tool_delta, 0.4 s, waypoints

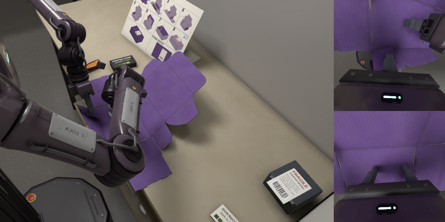R -99 808 610, 15 98 9, 53 0 -85, 70. L -238 769 657, 22 93 -30, 46 -37 -81, 0. Base. Camera 1665, 4 76 65, 100 -6 0

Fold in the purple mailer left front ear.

R497501505500500499501 L501499501 B500500500
